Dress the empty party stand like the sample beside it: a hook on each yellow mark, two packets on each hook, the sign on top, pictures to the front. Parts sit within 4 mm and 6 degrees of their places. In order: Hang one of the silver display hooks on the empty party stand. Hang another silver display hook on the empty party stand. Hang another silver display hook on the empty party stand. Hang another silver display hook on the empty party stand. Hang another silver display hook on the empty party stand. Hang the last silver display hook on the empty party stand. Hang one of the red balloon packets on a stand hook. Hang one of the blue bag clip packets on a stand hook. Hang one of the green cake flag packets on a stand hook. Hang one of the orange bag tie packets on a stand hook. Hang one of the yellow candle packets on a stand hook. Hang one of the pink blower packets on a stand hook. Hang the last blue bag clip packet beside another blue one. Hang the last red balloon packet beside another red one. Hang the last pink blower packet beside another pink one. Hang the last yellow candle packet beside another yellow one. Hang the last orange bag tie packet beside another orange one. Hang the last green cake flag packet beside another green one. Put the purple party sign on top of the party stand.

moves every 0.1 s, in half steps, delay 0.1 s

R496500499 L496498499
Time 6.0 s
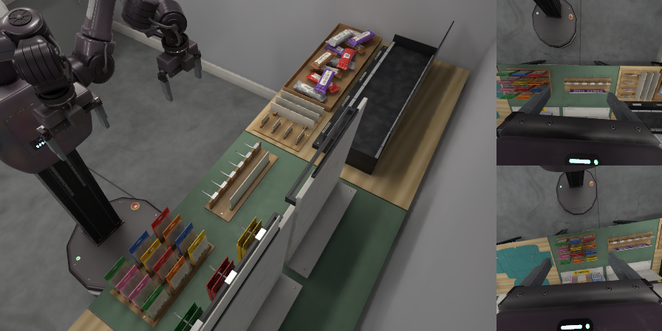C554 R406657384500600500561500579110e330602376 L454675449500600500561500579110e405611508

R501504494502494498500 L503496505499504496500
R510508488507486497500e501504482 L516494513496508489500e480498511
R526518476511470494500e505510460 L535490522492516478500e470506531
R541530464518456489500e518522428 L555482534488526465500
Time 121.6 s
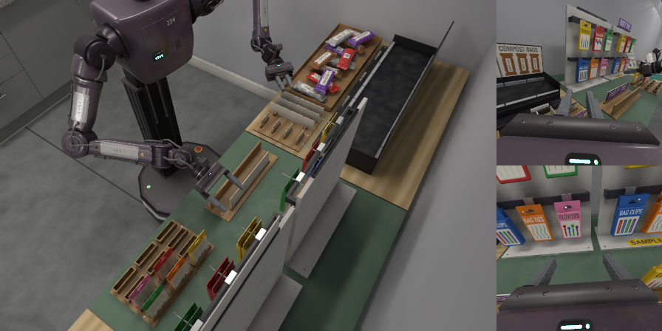C554 R486755400576542451445500416090e358730444 L539743523528505404404500472025e510672623

R380508441
R382508441
R385510438
R390512430
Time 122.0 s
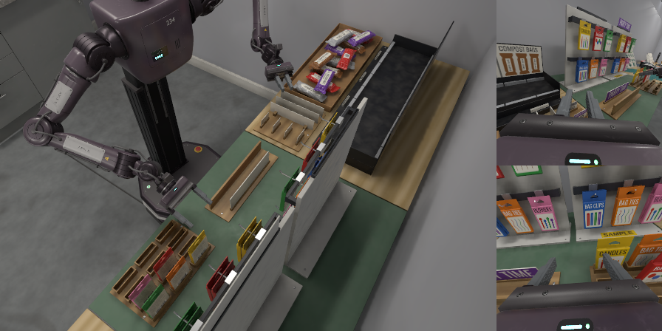C554 R463756389576542451445500416090e336713441 L539743523528505404404500472025e510673623

R398516422
R406518411
R420516411
R437514420
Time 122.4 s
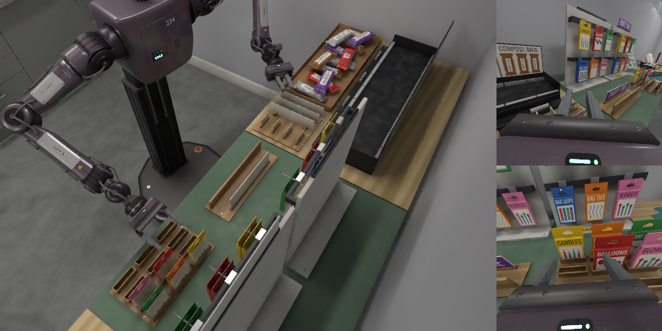C554 R438760369576542451446500416090e328696438 L539743523528505404404500472025e510673623

R458512436
R477510459
R490504478
hold
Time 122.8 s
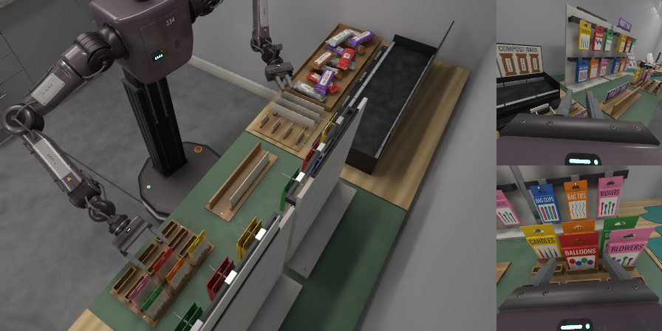C554 R430763357576542451446501416090e329697438 L539743523528506404404500472025e510673623

hold
hold
R498498502
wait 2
R500498502
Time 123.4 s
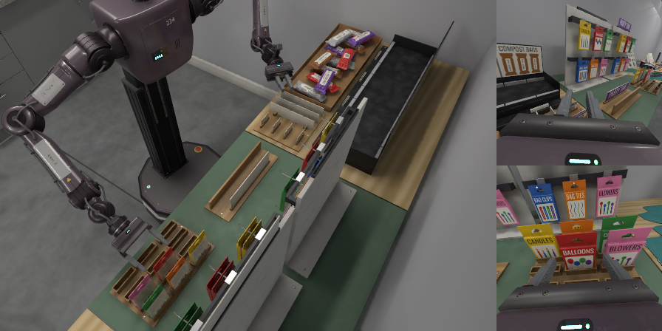C554 R430763356576542451445500416090e329698438 L539743523528505404404500472025e510673623

R499498504
R499498504
hold
hold
R512506492
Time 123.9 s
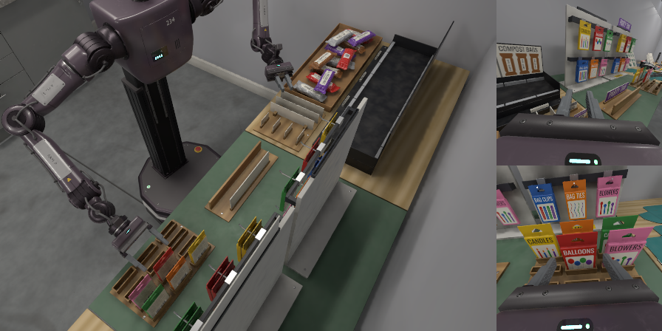C554 R430763356576542451445500416090e329698438 L539743523528505404404500472025e510673623

R525514484
R527516484
R523512486
R515508493
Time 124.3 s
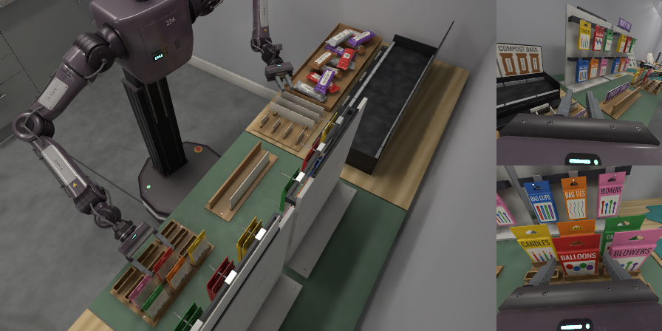C554 R435766352576542451445500416090e333704437 L539743523528506404404500472025e510673623

R507504497500500500484
R500500500
hold
hold
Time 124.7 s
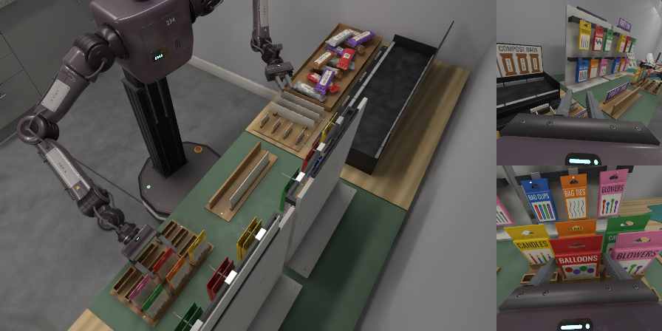C554 R437767351576542451445500416090e336707437 L539743523528505404404500472025e510673623

hold
hold
R500496502498500500497
R500490502
R498480502
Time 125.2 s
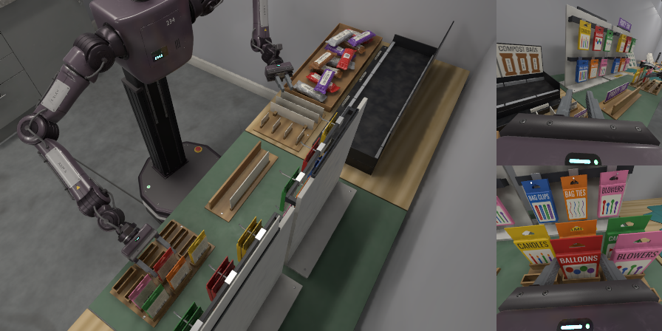C554 R437767351576542450445500416076e336707437 L539743523528506404404500472025e510673623

R498464502
R501450506
R519440532e482470499
R540432560e482468499
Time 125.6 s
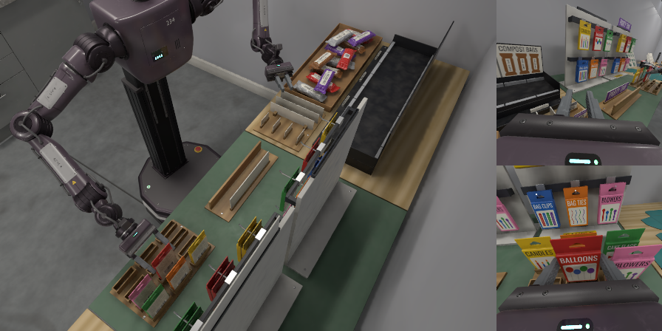C554 R437758352576542450445500416076e334702436 L539743523528506404404500472025e510673623

R557428579e489470496
R568424587500500500500e497480493
R574426588e509504493
R581426585
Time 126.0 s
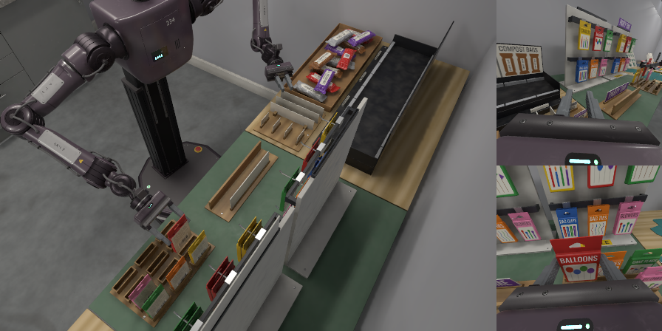C554 R451743370576542450445500416076e330696435 L539743523528505404404500472025e510673623

R588432578
R596436569
R606440559
R613442552
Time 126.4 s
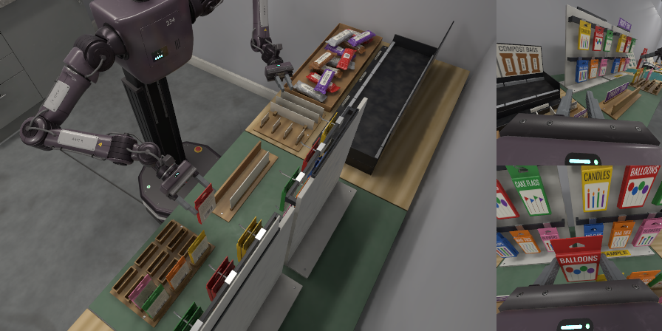C554 R472728386576542450445500416076e340706433 L539743523528505404404500472025e510673622

R615446548
R616448546
R615448550
R612448556e635508505
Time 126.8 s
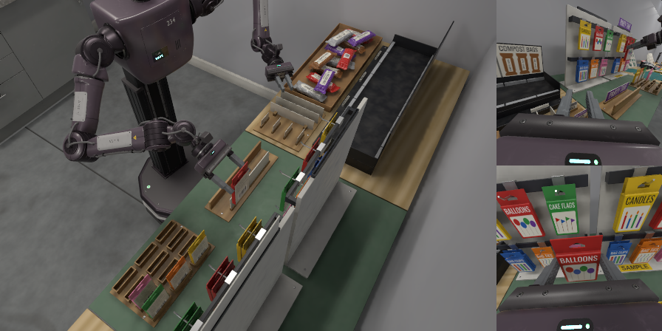C554 R499716397576542450445500416076e368718429 L539743523528506404404500472025e510672622

R608448559
R603450562
R589454558
R575462549
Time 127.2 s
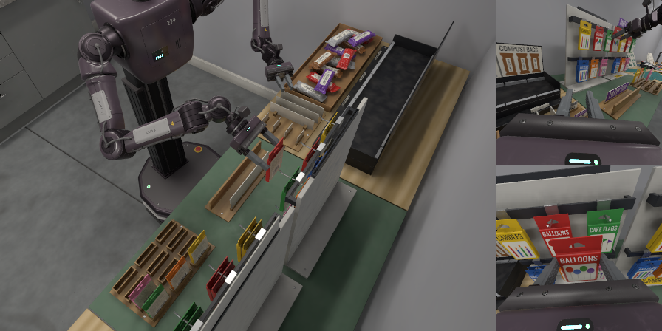C554 R521707408576542450445500416076e397717431 L540743523528505404404500472025e510672623

R549474531
R528486515
R511494506
hold
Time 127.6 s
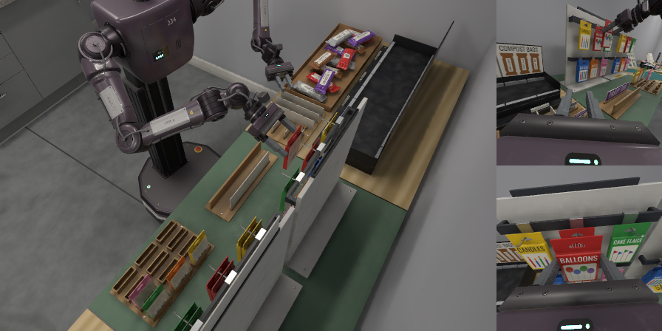C554 R534701416576542450445500416076e410711433 L539743523528505404404500472025e510672622

hold
hold
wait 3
R494498499
hold
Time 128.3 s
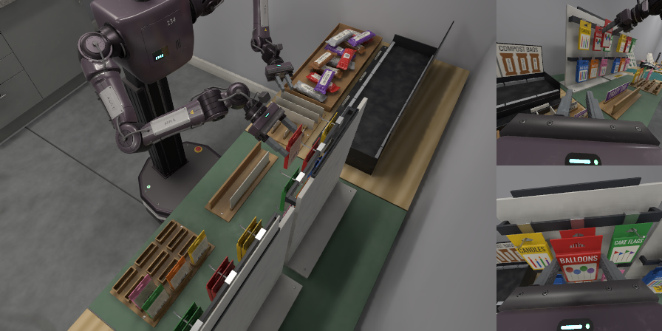C554 R534701416576542450445500416076e410711433 L539743523528505404404500472025e510672622

R496498499
hold
R498498500
R505502493
R512508488
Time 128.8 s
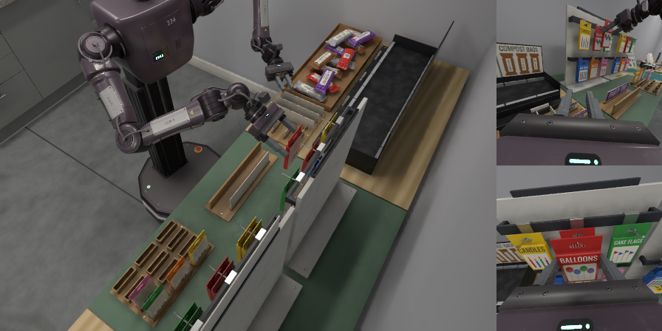C554 R534701416576542450445500416076e410711433 L539743523528505404404500472025e510672622

R517512487
R516514489
R514514488
R514514488
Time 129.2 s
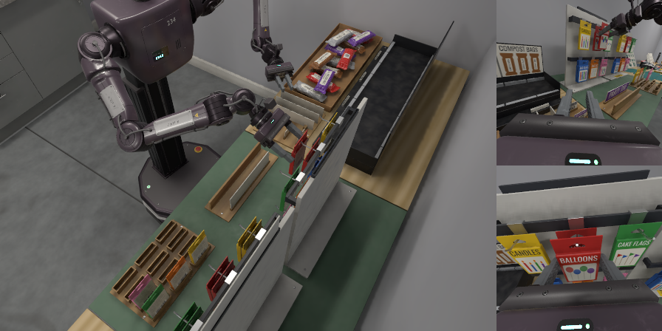C554 R539704413576542450445500416076e412709433 L539743523528505404404500472025e510672622

R517508487
R518506487e521494510
R512502490
hold
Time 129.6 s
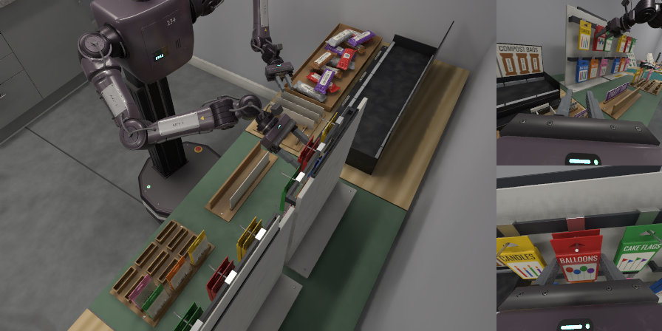C554 R543707410576542450445500416076e414708433 L539743523528505404404500472025e510672622

hold
hold
hold
R496498501
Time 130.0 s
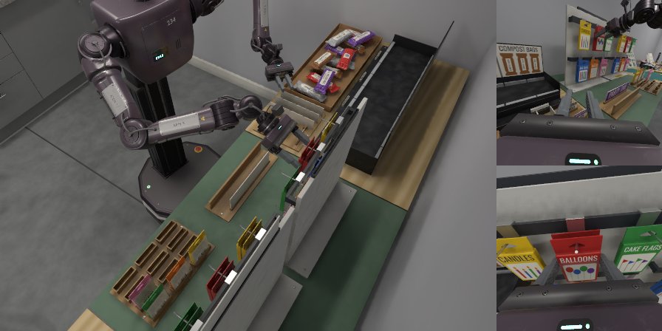C554 R543707410576542450445500416076e415708434 L539743523528505404404500472025e510672623

R494498501500500500514
R494498501
R496498501
hold
hold
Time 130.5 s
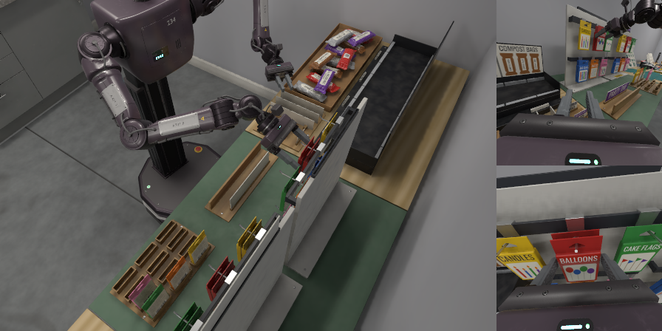C554 R543707410576542450445500416090e415708434 L539743523528505404404500472025e510672623

hold
R494496501
R482490509
R469488513
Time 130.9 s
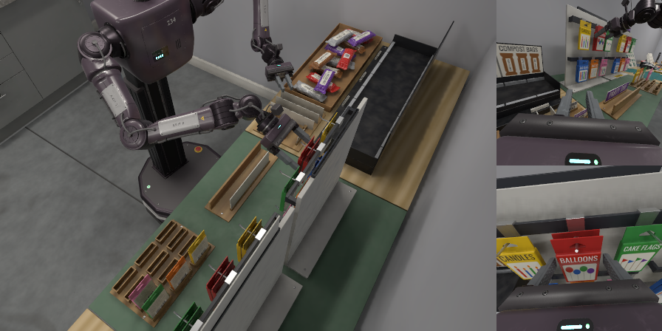C554 R542706410576542450445500416090e414708434 L540743523528505404404500472025e510672623

R451498500
R432514480
R412534458
R396546444e401530483
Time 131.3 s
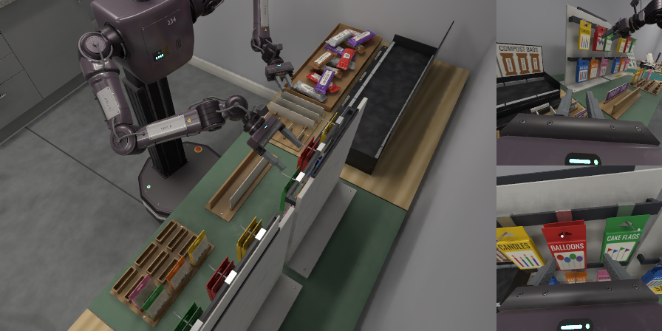C554 R531708409576542450445500416090e406712431 L539743523528505404404500472025e510672623

R389550438e391524487
R389552438e386512491
R389552440e385500494
R389552440e386488501
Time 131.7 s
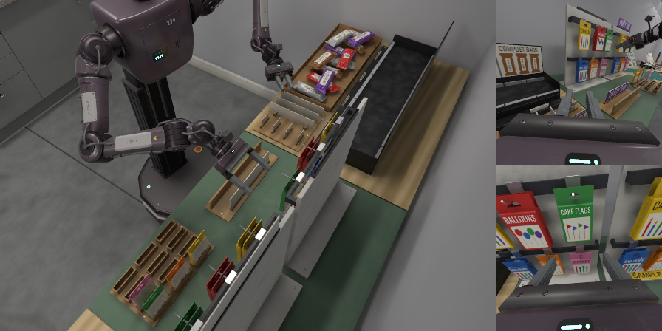C554 R506720395576542450445500416090e381717428 L539743523528505404404500472025e510672622

R389552440
R388552442
R386552444
R386550446
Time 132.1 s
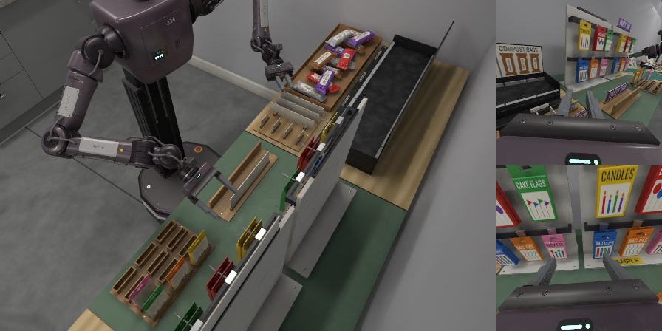C554 R485730384576542450445500416090e355712429 L539743523528505404404500472025e510673623

R386550446
R386550446
R386548446
R386546444
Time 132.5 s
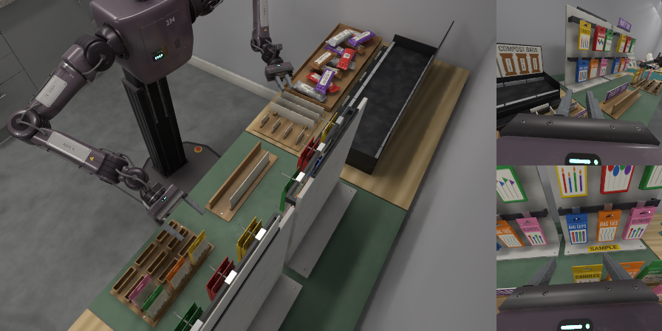C554 R456743370576542451446500416090e336697432 L539743523528505404404500472025e510673623

R389544438
R394544431
R400544420
R409544413
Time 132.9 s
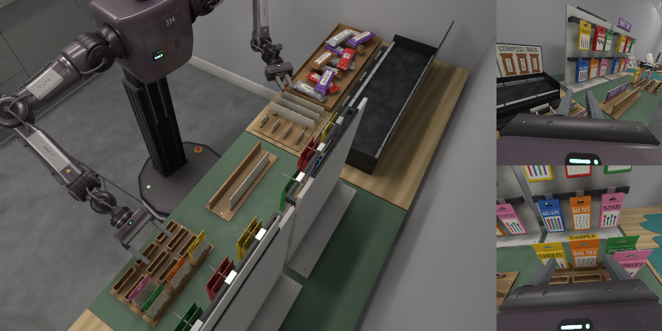C554 R432753355576542451446500416090e330685433 L539743523528505404404500472025e510673623

R427540418
R445534430
R466524451
R483514471
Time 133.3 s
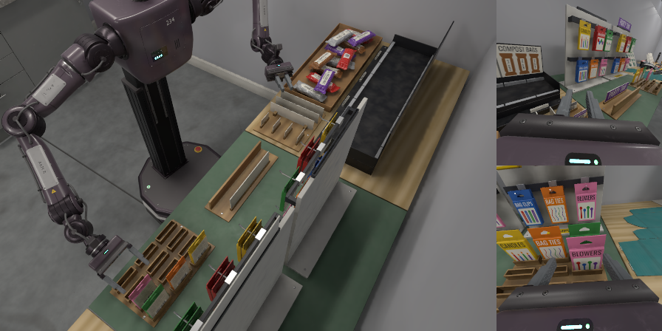C554 R417762337576542451446500416090e333695433 L539743523528506404404500472025e510673623

R494506487
hold
hold
hold
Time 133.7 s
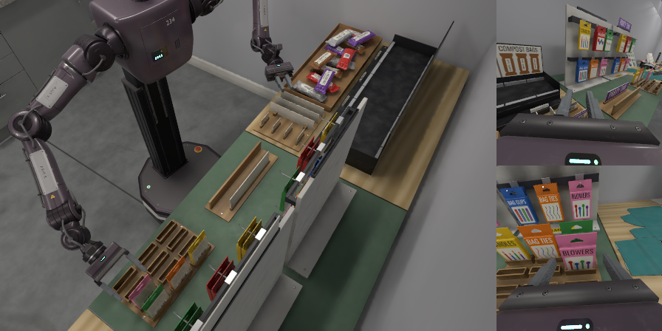C554 R416763334576542451446500416090e336698432 L539743523528506404404500472025e510673623

hold
hold
hold
R499496504
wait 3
R513506494
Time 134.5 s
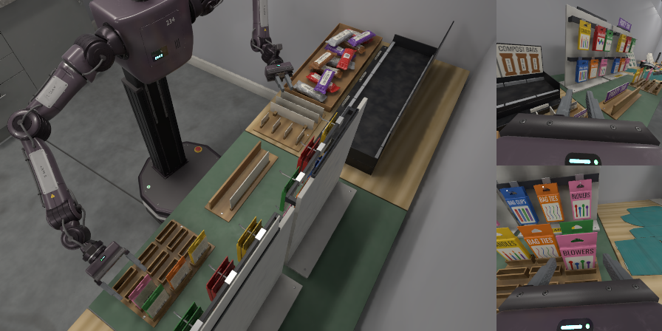C554 R416763335576542450445500416090e335698433 L539743523528506404404500472025e510673623

R525514486
R529516485
R525512486
R515506493
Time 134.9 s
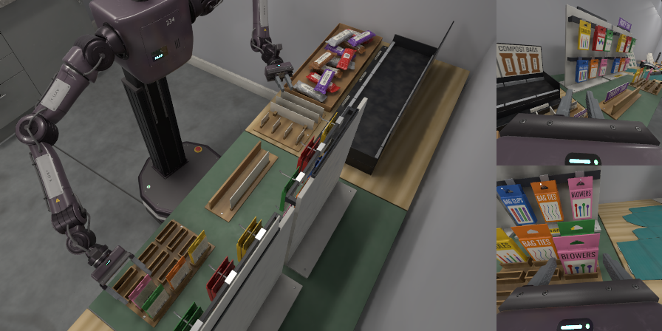C554 R420765332576542450445500416090e341703431 L539743523528506404404500472025e510673623

R507502497500500500484
hold
hold
hold
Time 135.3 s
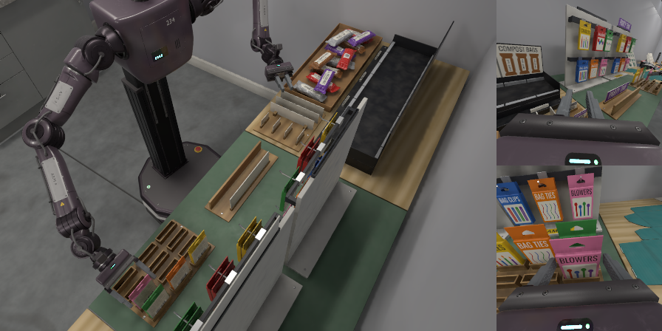C554 R423767330576542451446500416090e344704430 L539743523528505404404500472025e510673623

hold
hold
hold
R500490502500500500497
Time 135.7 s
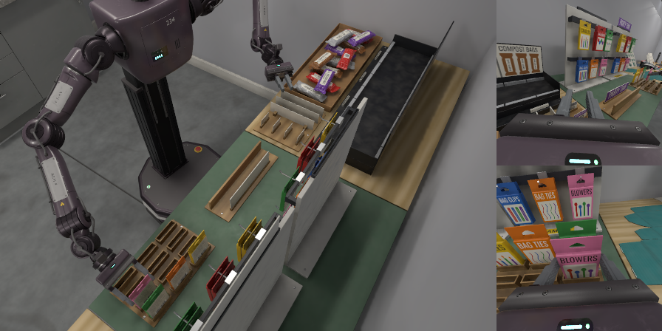C554 R423767330576542451445500416076e344704430 L539743523528506404404500472025e510673623

R500480502
R499466504
R501454508
R515450531
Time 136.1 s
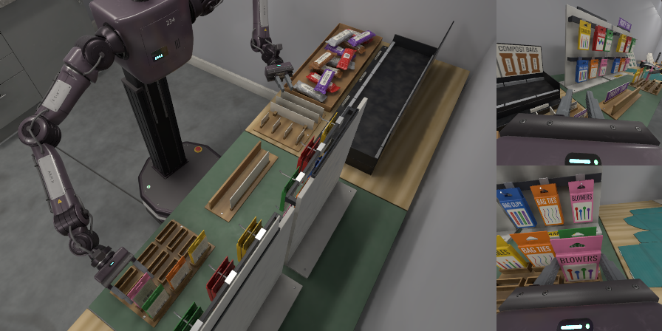C554 R423762331576542451445500416076e342702430 L539743523528506404404500472025e510673623

R534454561
R551460590
R561462606
R566464613
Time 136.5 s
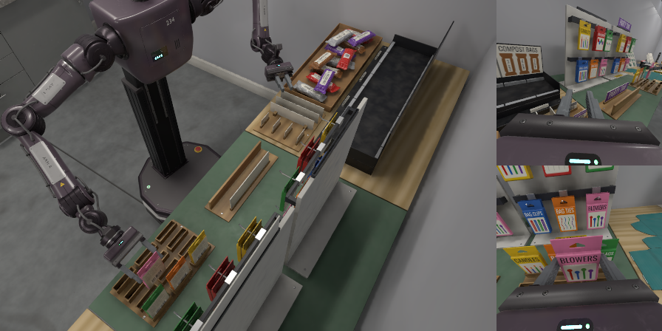C554 R432753346576543450445500416076e334693432 L539743523528505404404500472025e510673623

R570466613
R572472612
R574476610
R581480607
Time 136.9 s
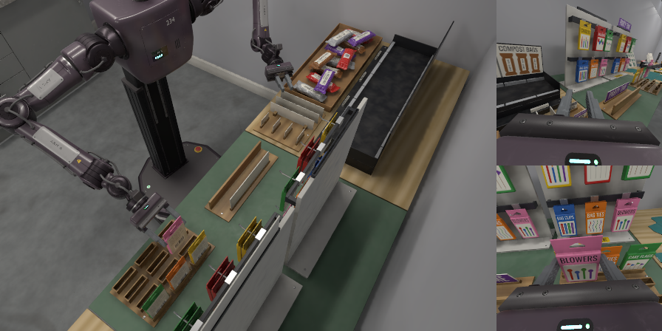C554 R448746370576542450445500416076e330686433 L539743523528505404404500472025e510673623

R587486596
R600496578
R614502558
R622508531
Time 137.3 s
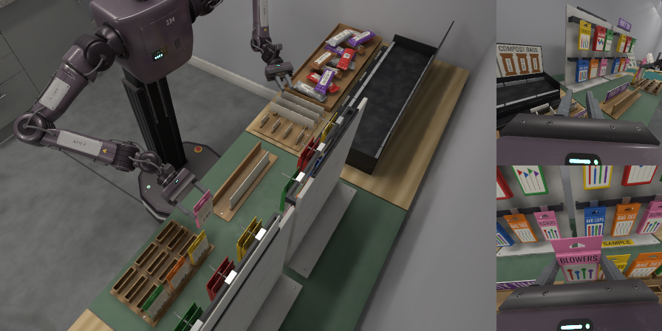C554 R469744390576542450445500416076e337702433 L539743523528505404404500472025e510673623

R628512512
R632512502
R626508499
R612506499
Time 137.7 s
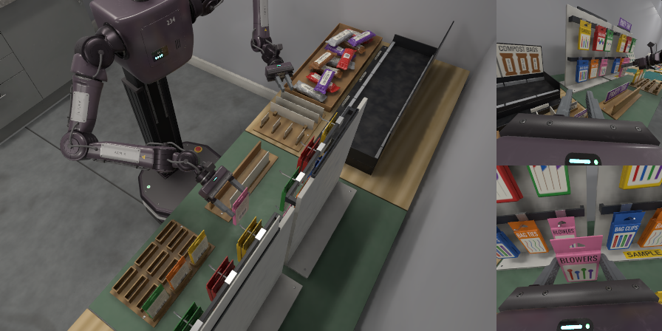C554 R499747392576542451446500416076e363722434 L539743523528506404404500472025e510673623

R590504497
R560504496
R531504495
R509502493
